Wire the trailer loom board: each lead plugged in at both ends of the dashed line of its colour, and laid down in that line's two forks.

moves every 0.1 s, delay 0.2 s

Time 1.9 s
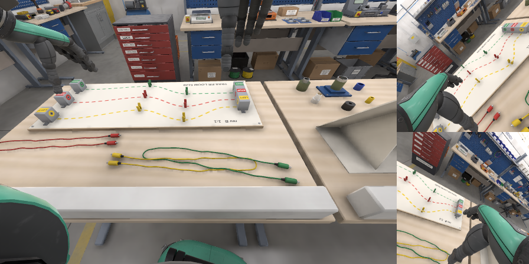C547 R514525323500600500524500597096t515488623i521606624m504606625r487607622l472604602e585495267 L417545342500600500476500403096t515512623i521394624m504394625r487393622l472396602e379551264 E514541

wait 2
Li501500500r500511501l500502501
Li502500500m501500500r500542494l502524507
Lm502500500r502564467l506554496
Li502500500r503552448l507562468
Lr502525453l504539454
Lr501504475l501512464
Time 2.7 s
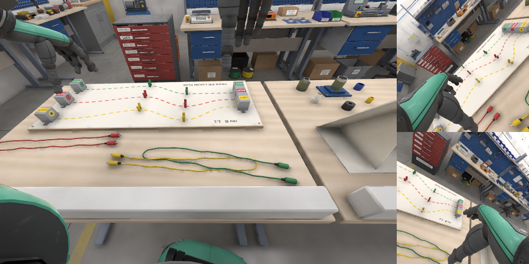C547 R514525323500600500524500597096t515488623i521606624m504606625r487607622l472604602e585495267 L417545342500600500476500403096t515512623i523394624m506394625r489456592l477449599e379551264 E514541

Ll500500483
Lr500499497
Ll501500497
Ri501500500r500489501l500498501 Lr500500499
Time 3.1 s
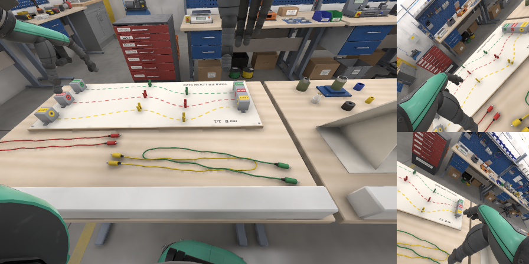C547 R514525323500600500524500597096t515488623i521606624m504606625r487607622l472604602e585495267 L417545342500600500476500403096t515512623i524395624m506394625r490460568l478461562e379551264 E514541

Ri502500500m501500500r500458494l502476507
Rm502500500r502436467l506446496
Rm502500500r503448447l507438468
Ri501500500r502475456l504461454
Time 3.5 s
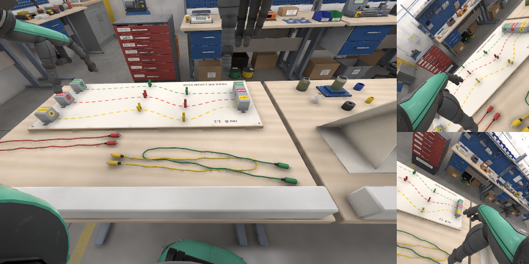C547 R514525323500600500524500597096t515488623i522605624m504606625r487579621l473590608e585495267 L417545342500600500476500403096t515512623i524395624m506394625r490460566l479461560e379551264 E514541

Rr501496478l502488462
hold
Rr500501495l501500494
R500496499 L500496499
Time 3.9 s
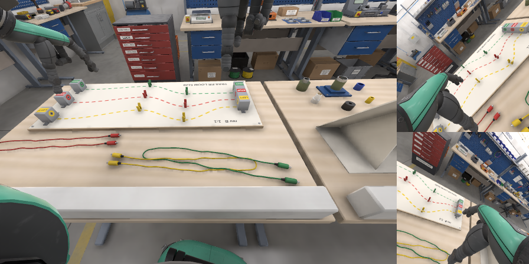C547 R514525323500600500524500597096t515488623i524605624m506606625r490539571l479539562e585495267 L417545342500600500476500403096t515512623i524395624m506394625r490460566l479461560e379551264 E514541

R500488498r500500498e499495501 L500488499e503496504
R500479498501500500500r500500499e498489501 L500479499501500500500e505490505
R499475499e498483499 L500475499e505484504
R500479499500500500500e498484499 L500479499e504483503
